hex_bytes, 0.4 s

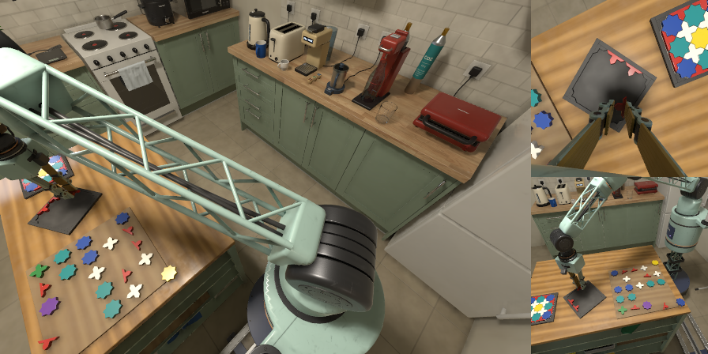R -826 745 464, 2 100 -1, -20 2 98, 27. Base. Camera 821, 0 81 58, 100 0 0

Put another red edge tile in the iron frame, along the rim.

94496D84C7EF7F3CA1E8C800800800
